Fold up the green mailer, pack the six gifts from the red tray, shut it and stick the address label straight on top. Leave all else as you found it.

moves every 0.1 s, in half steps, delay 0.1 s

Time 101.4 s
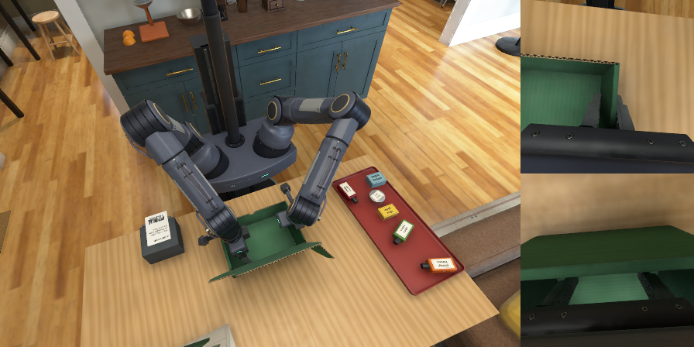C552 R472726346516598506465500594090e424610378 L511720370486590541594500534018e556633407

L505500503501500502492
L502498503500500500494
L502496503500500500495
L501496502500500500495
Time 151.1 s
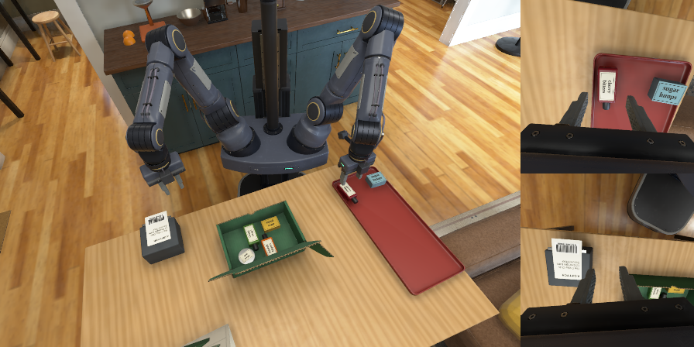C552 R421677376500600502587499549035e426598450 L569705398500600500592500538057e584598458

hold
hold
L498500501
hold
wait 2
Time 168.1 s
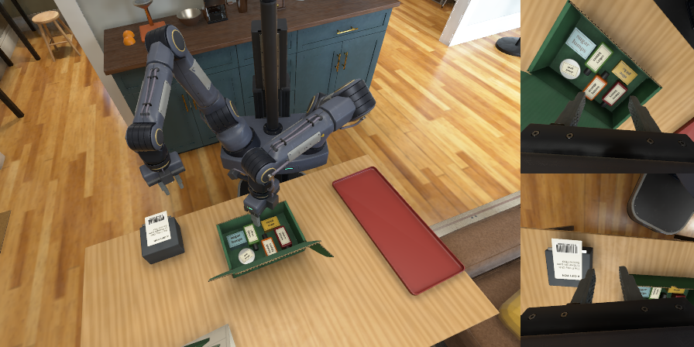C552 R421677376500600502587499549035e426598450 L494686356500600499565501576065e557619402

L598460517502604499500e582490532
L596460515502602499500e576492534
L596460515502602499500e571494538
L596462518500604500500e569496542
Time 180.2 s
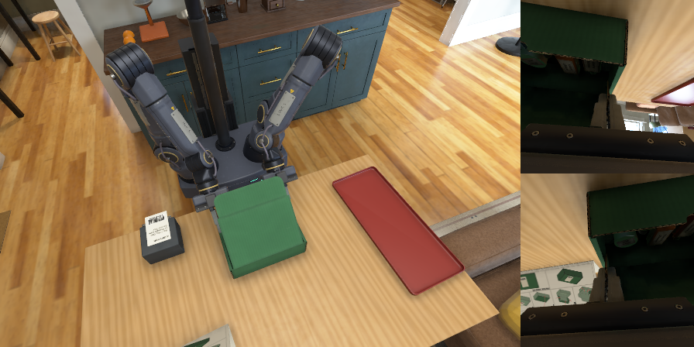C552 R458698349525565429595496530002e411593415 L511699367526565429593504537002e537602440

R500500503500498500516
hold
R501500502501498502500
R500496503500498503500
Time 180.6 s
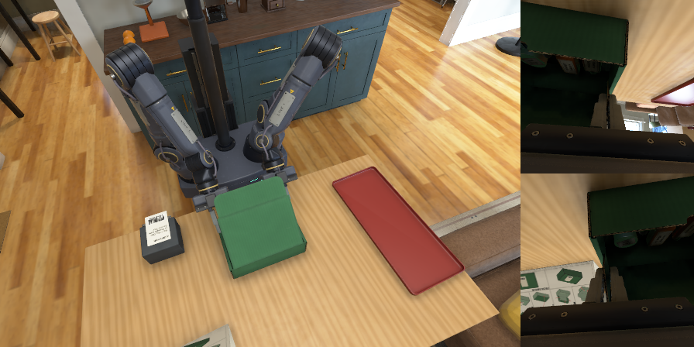C552 R458699349525566429595497531016e411593415 L511699367526565429593504537002e537602440

R491480517
R482466532500498503500
R477466532511500501500
R473474524524504498500
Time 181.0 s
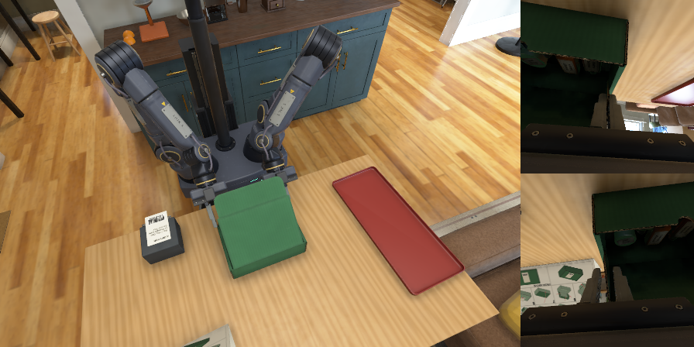C552 R456694353525566430595499532018e403593418 L511699367526565429593504537002e537602440

R473488511536508494500
R473498498543510493500
R475500492548512493500
R477498493548512493500
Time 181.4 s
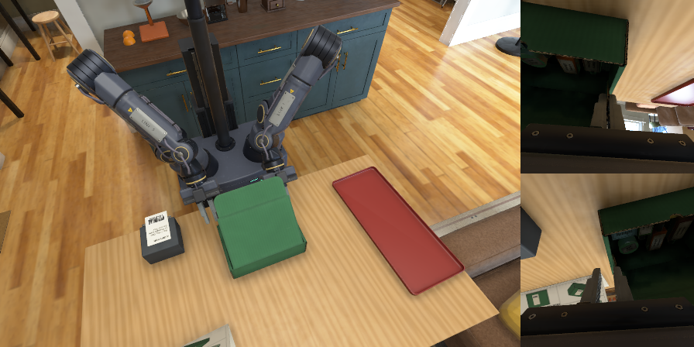C552 R451692354524580445596489526018e383597417 L511699367526565429593504537002e537602440

R477498493548512490500
R478498495550514489500
R478498495550514489500
R482498494556520481514
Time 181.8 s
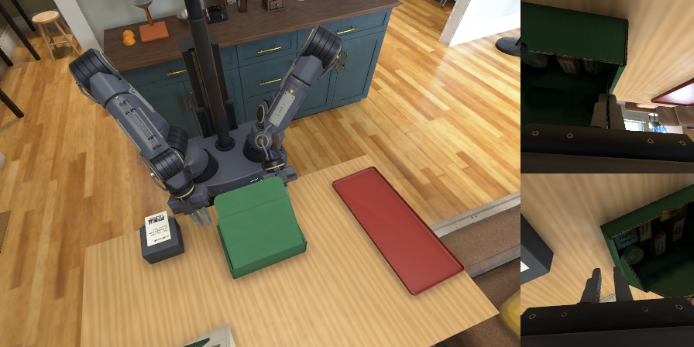C552 R445692352527594478596474507018e385596417 L511699367526565429593504537002e537602440

R488498489563532470500
R500500484563540460530
R510502484555546451500
R521506488542544444524
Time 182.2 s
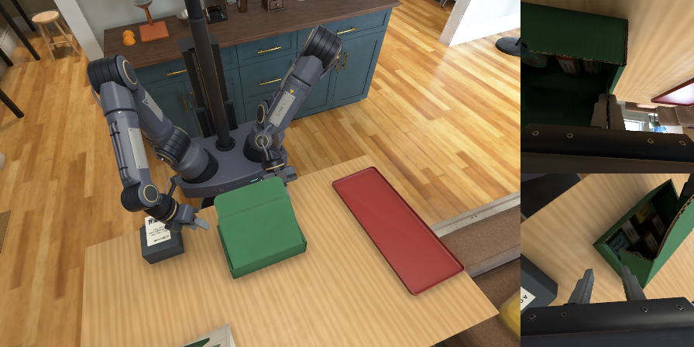C552 R443692349544589509588459474041e401595407 L511699367526565429593504537002e537602440

R529506492526540436500
R537506496511538430518
R541506500499536429500
R539504504495528443500e504530438
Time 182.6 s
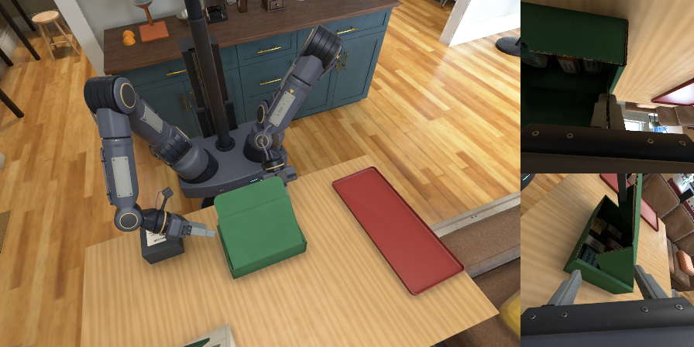C552 R449693347582557507550436441079e402599393 L511699367526565429593504537002e537602440

R537502508495516468500
R537498514498506488500
R537498517
R528500513500500500484
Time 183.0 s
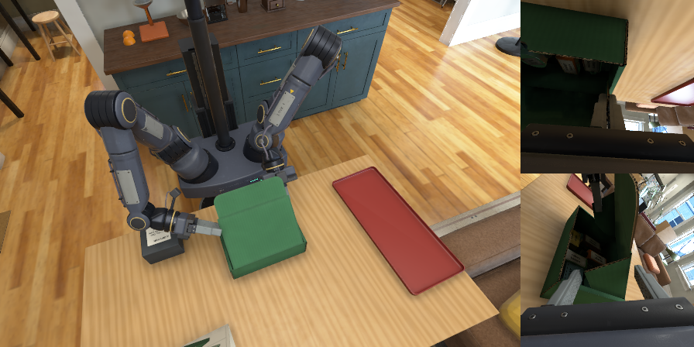C552 R458694348594533494522425438080e403604385 L511699367526565429593504537002e537602440

R515500509
hold
hold
hold
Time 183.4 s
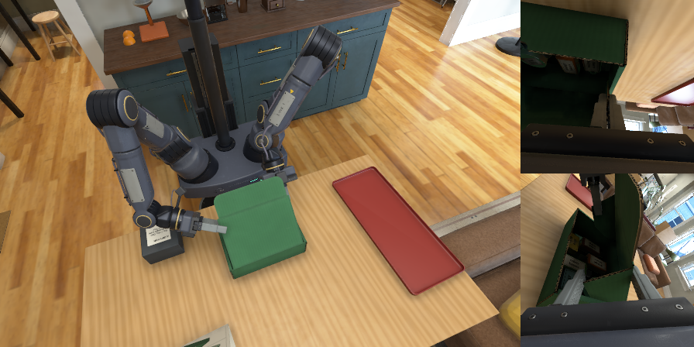C552 R461694349594533493522424438067e404603385 L511699367526565429593504537002e537602440

hold
R500500503501500502496
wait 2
L501498502499500498516
hold
L503498500500502497500
L501494504
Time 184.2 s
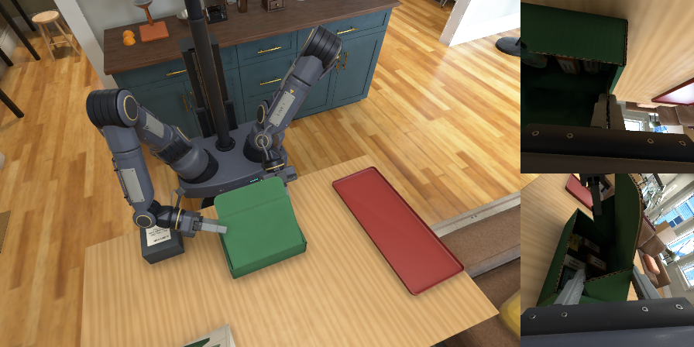C552 R461694349594533493522424438067e404603385 L511699367526565429593504537002e537602440

L496480521500502497500
L493468539500504497500
L507466548500502497500
L530472548500502497532
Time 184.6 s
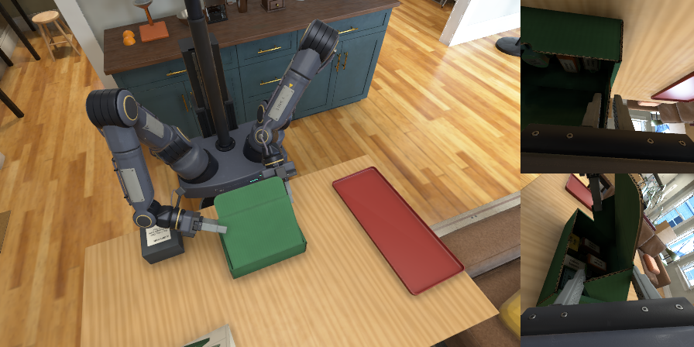C552 R461694349594533493522424438067e404603386 L511696370526565429594502535018e536600448

L558480541502506496500
L574484538506508495500
L551484526511516491500
L519478511514526486500
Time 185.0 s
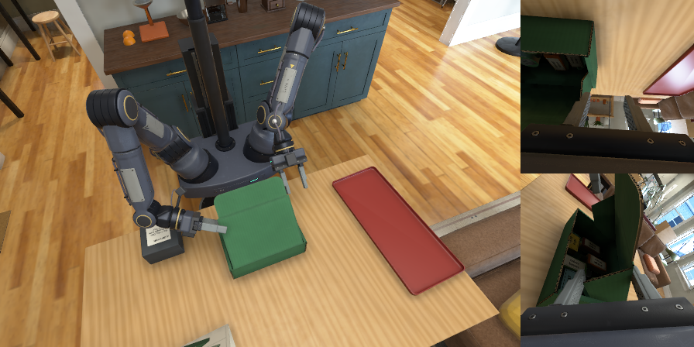C552 R461694349594532493522424438067e404603385 L521691380525566429595498531050e529597473

L502472503515528483500
L500470503515530483500
L498472504516532482500e505510529
L497470502519536479500e524514524
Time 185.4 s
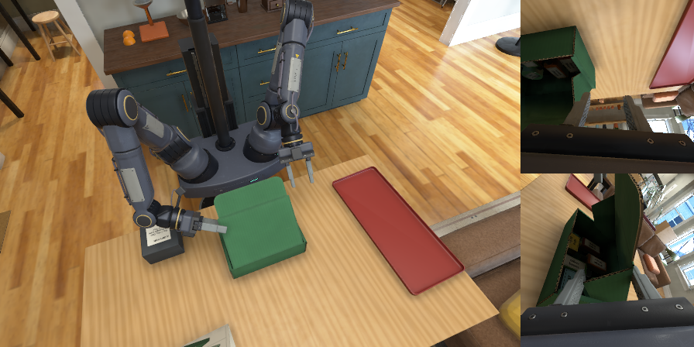C552 R461694350594532493522424438067e404603385 L524685381518571432598485511050e524599485

L494464505523542477500e533516519
L491462505523544477500e533514512
L491460505524546473500e527510502
L492450506532558467500
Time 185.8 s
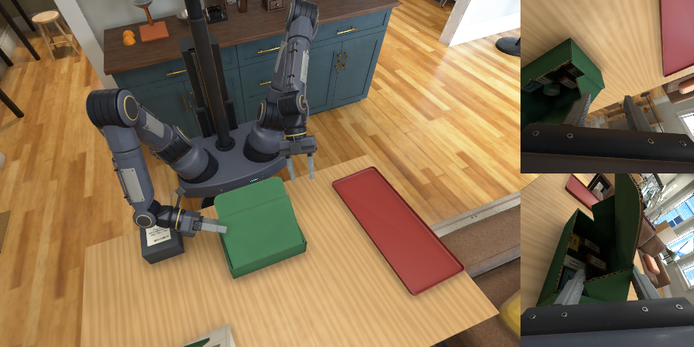C552 R461694350594532493522424438067e404603385 L523679382512577437595472484050e530602489

L491436507539574459500
L484430502542580456500
L478430497542578459500
R498500501 L459448484533558471500
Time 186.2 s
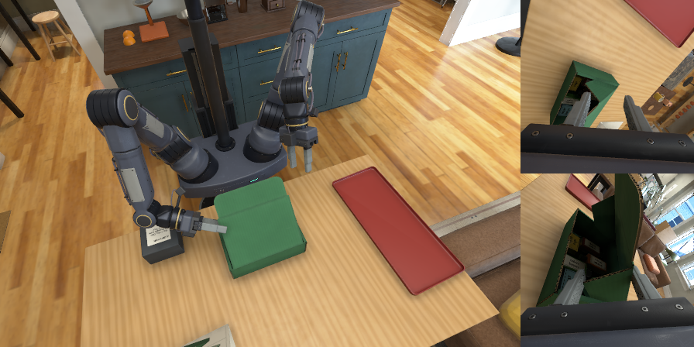C552 R461694350594532493522424438067e404603385 L521665383508589456561461431050e533601484

L438472467523532484500
L423492454515512493500
L412500447510504500500
L426518449507500502500
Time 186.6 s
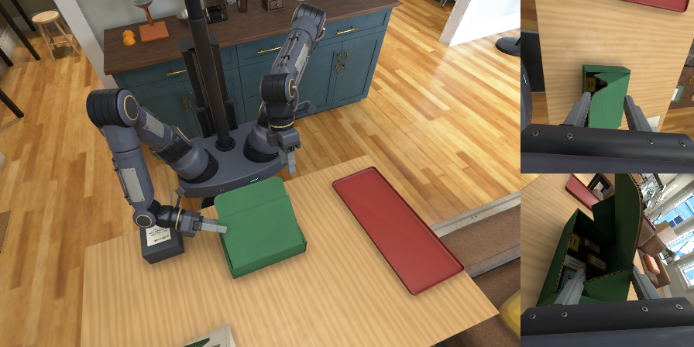C552 R461694350594533493522424438067e404603386 L508658376511595472533470410050e530597466

L441538452
L462552462500500503500
L471556470
L481550492492500499500
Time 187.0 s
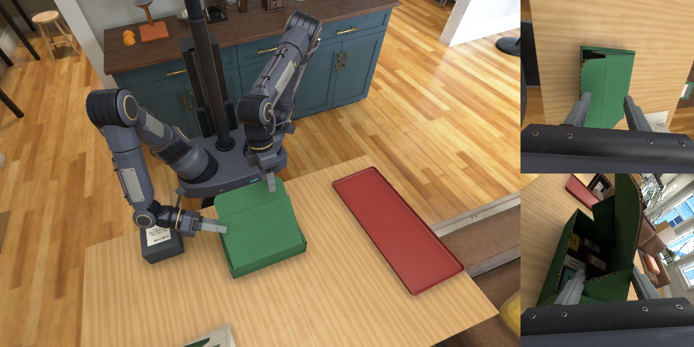C552 R461694350594533493522424438067e404603386 L495665366509596475533474409050e524596449

L487544516482500494500
L493540523471500490500
L497546518464500487505
L502550506459500484500
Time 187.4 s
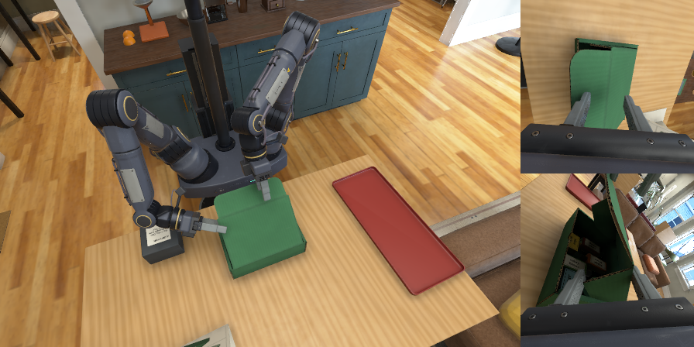C552 R461694350594532493522424439067e404603385 L492675366513592464532462413049e523595450

L505550496458500482500
L505542493467500488500
L505532493481502495500
L505520496490502497500
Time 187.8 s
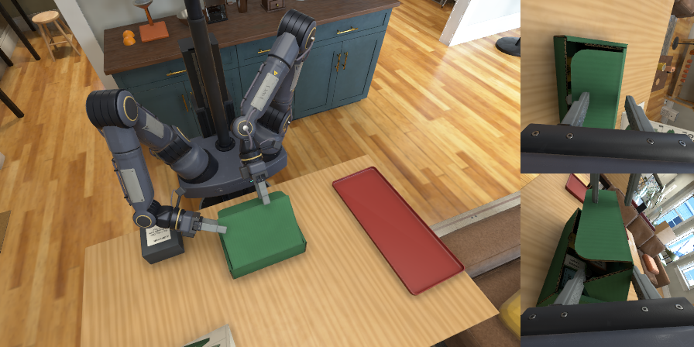C552 R461694349594532493521424439067e404603385 L492684366522577440526436428054e520595450

hold
hold
L503502500
R500498503501498502515
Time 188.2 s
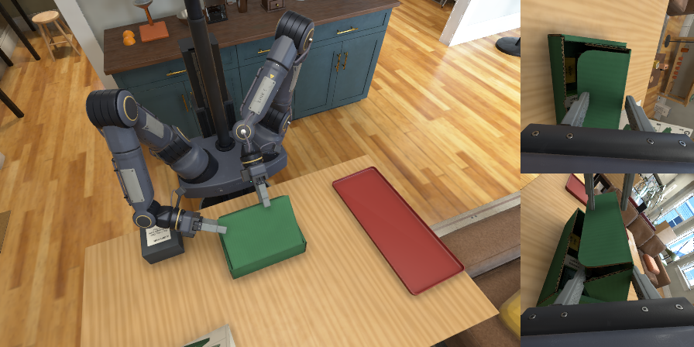C552 R461694349594532493522424438067e404603385 L492687365522574436525433430054e519595449

hold
hold
hold
hold
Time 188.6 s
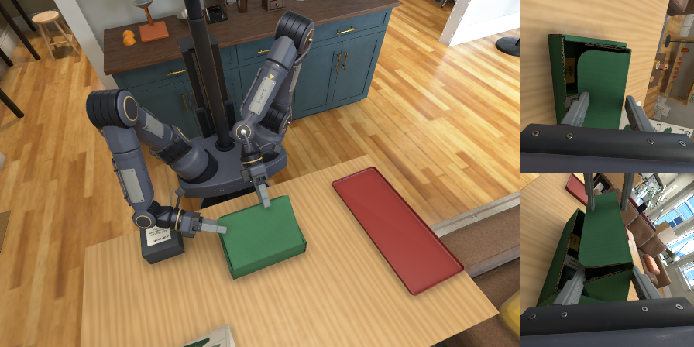C552 R461694349594532494522424438075e404603385 L492687365522574437525433430054e519595449

hold
hold
R500500503
R498500501
R478500495
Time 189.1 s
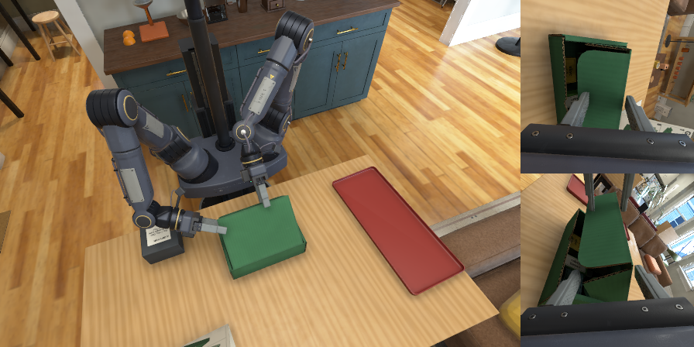C552 R461694349594533494523425438082e404603386 L492687365522574437525433430054e519595449

R453498483
R454496468493492508500
R473496450489482519500
R501494430482470532500e537504488
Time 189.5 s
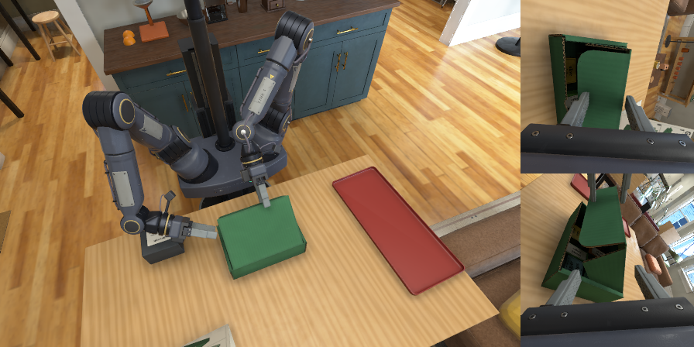C552 R453694344593537497528424441082e402604385 L492687365522574437525433430054e519595449

R521492417475458543500e559508481
R535492413472454548500e570516475
R543496419473454547500e576526473
R558504441474456544500e585528478
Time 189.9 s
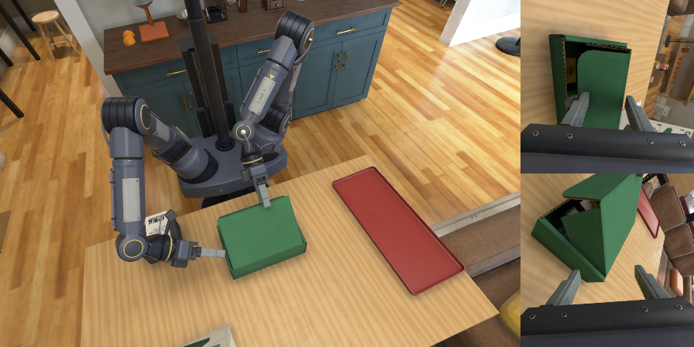C552 R458692326575564514565431469082e413606381 L492687365522574437525433430054e519594449

R577514464475458543500
R588522486476462540500
R597528497474462538500
R598528501476462537500
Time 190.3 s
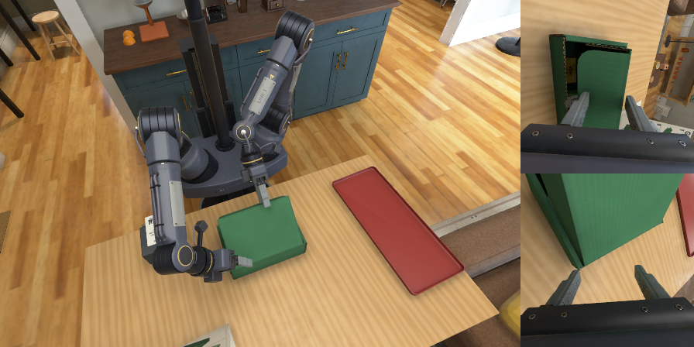C552 R474696319545587520588453504082e432612378 L492687365522574437525433430054e519594449

R598528501477464536500
R579540506484474528500
R555552515490484516500e562540510
R532560521495492507500e542528510
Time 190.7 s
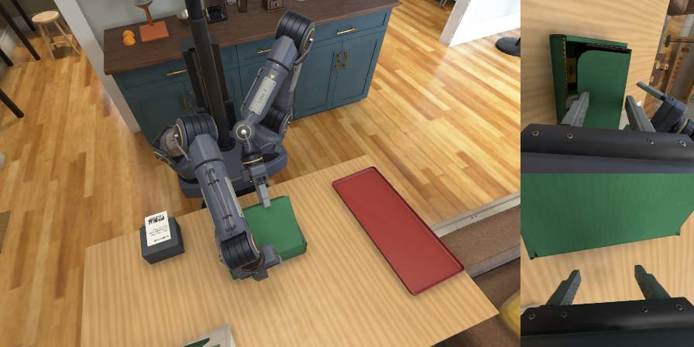C552 R493704320519597515593477530082e452621380 L493687365522574437525433430054e519594449

R520558525
R507542528
R497520531
R492506529
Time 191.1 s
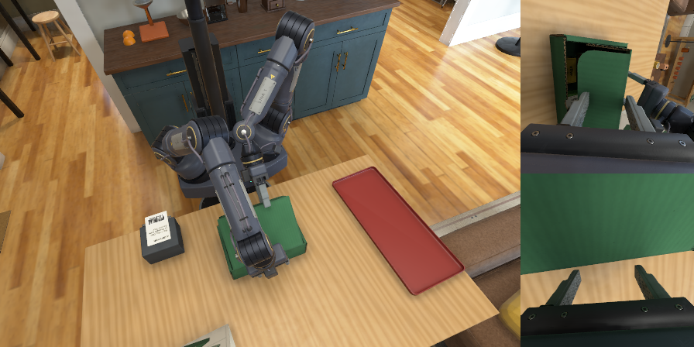C552 R496715325517598514592479532082e458625382 L493687365522574437525433430054e519595449

R492500522 L500500500499498498497
R493500513 L502504496499498498497
L504508492497500500500
L504516492492500496500
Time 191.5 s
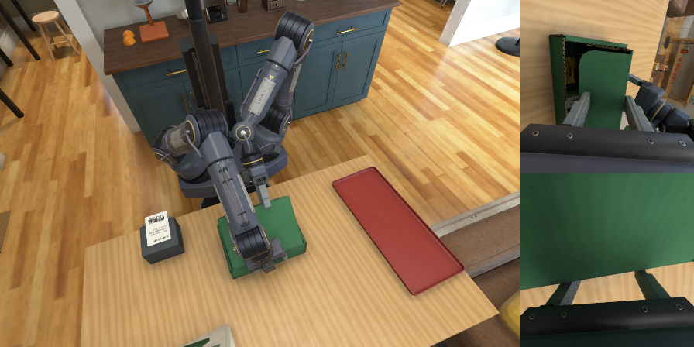C552 R495715328517598513592479532082e457622385 L493688365523574437525433431051e519595448

L502524499484500492500
L499530506478500492500
L497530512475500492500
L497528512475498492500e443504454
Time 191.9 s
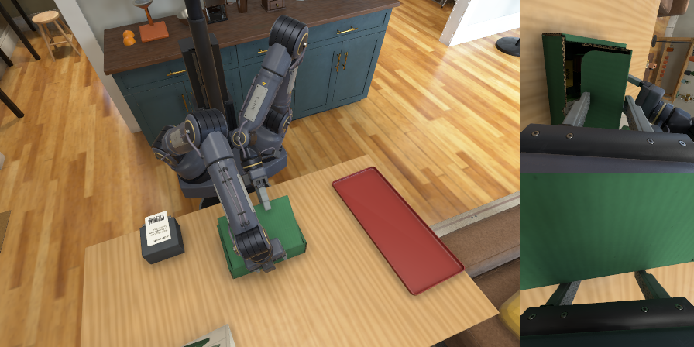C552 R495715328518598513592479532082e457622385 L493692364525567430522425437051e514595443

L495526509477500490500
L498522507481500492497
L497518505485500494497
L497510502490500497500
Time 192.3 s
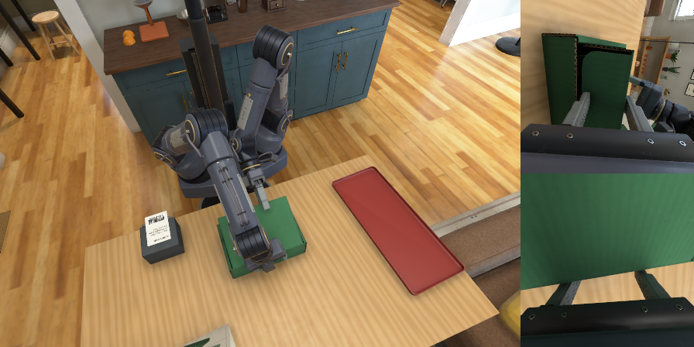C552 R495715328518598513592479532082e457622385 L492698367529553420518415450051e503596434

L498504501
hold
hold
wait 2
R500484500 L498502504511500504500
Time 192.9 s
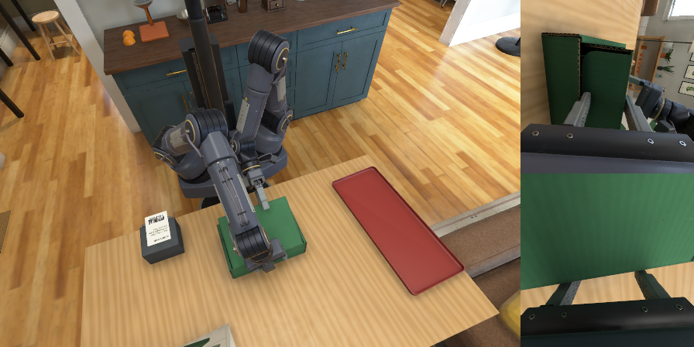C552 R495715328517598513592479532081e457622385 L492699367529549418517413454049e500598431

R502466493 L498506507522500508500
R504446486 L497508512536498513500
R503438482 L497510515545498515500
R488440482 L494514518548500518500
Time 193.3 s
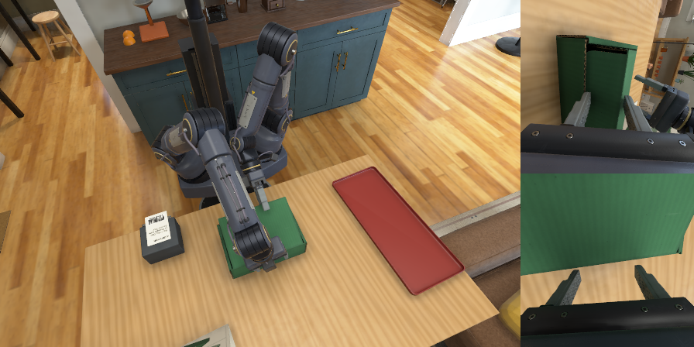C552 R496707326517598514592479532082e456621385 L492700369526566430522425438049e506596436

R466444483 L492518516545500518500
R438450483e470478501 L491524515537500514500
R425460486 L493526511527502512500
R445476492 L493528508519502508500
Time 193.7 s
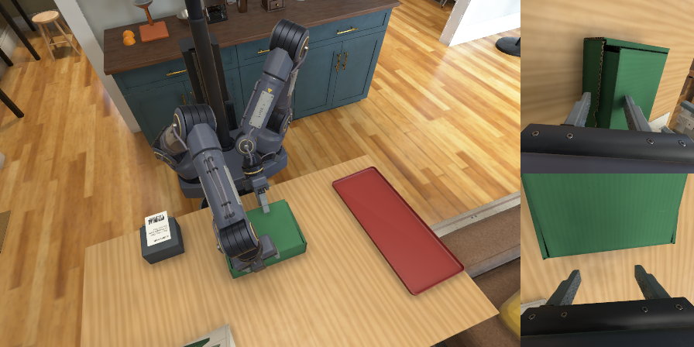C552 R489697323517598513592479532082e451617384 L491704371518585450529447420049e514596440

R475488497 L497528505511500504500
L498524504506500501500
R498500501 L500518503504500502500
L500510503
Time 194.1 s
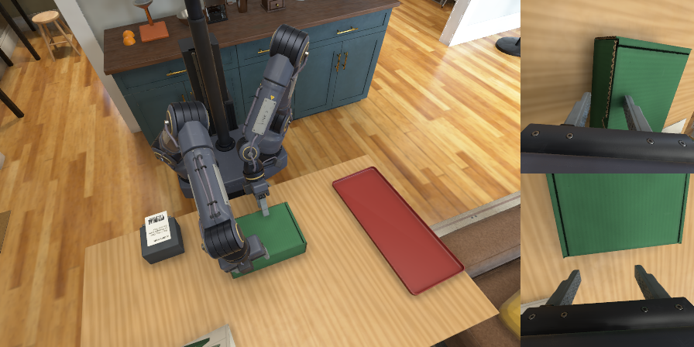C552 R482694321517598514592479532082e447615385 L490710372515590459530456415048e514597435

hold
hold
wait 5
R501496502 L500496503
R501484502e502488499 L500486503e498486497
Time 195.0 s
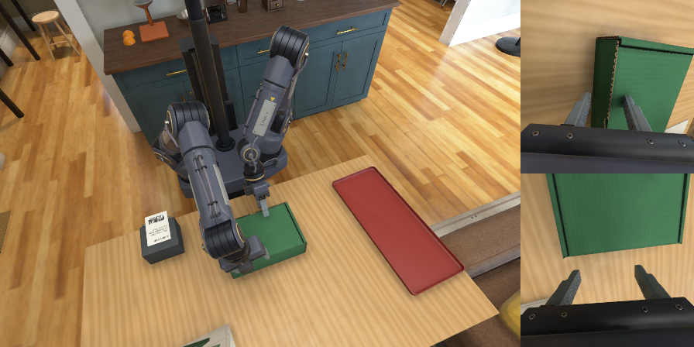C552 R482694321517598514592479532082e447615385 L490711372514590459531457415048e514597434

R500470503e502472499 L500472500e496470495
R498456501e502460499 L498458501e499460498
R498448501e500458500 L498448501e505458506
R500446503e497456500 L498446501e505456506
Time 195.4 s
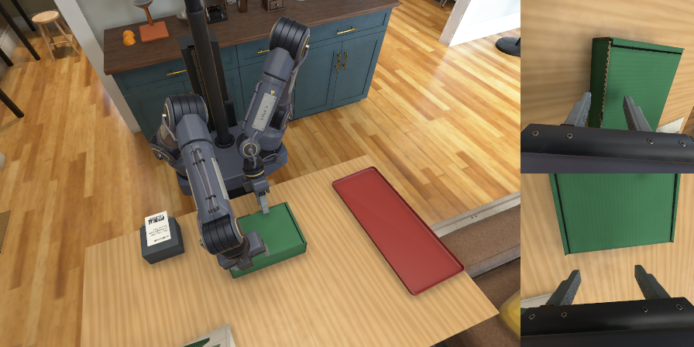C552 R482687321517598514592479532082e447609385 L490704372514590460531457415048e514592434

R500454503e499458498 L501454502e502458499
R498458501e502460499 L498456501e500458497
R498458501e502460499 L498458501e500458497
R500456503e502460499 L498458501e499458498
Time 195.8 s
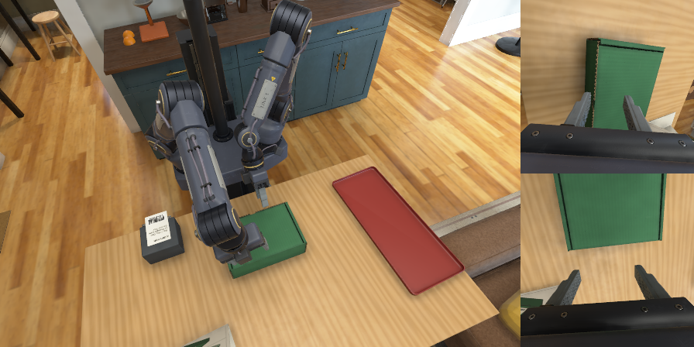C552 R482677321517598514592479532082e447600385 L490693372514590460531457415048e515582435

R500456503e500460497 L500458503e499458498
R498460501e500460497 L500458503e499460498
R498460501e500460497 L498458501e499460496
R500464503e503460498 L498464501e495460491
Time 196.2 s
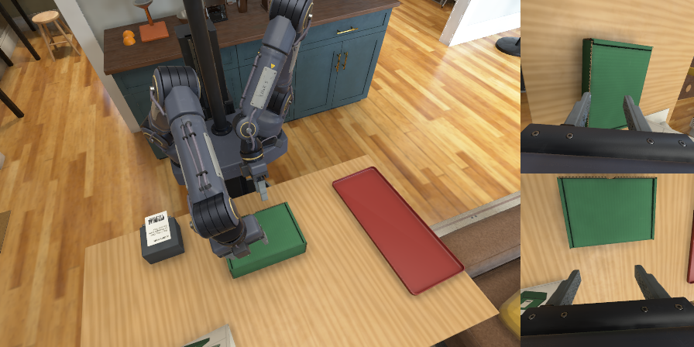C552 R482668321517598514592479532082e447591385 L490685372514590460531457415048e515573435

R500476503e505470496 L498478501e493468488
L500492503
hold
hold
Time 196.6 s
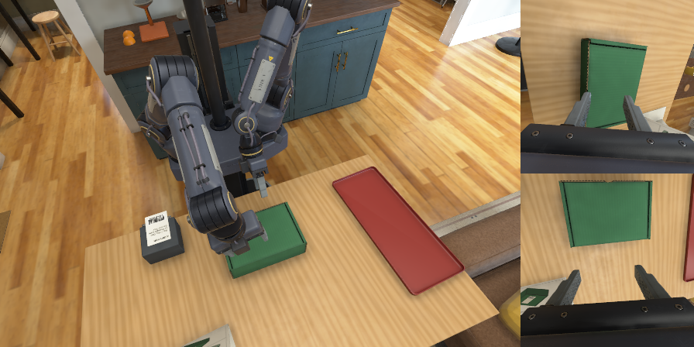C552 R482664321517598514592479532082e448585385 L490681372514590460531457415048e514567434

hold
hold
B498501497
B490505485
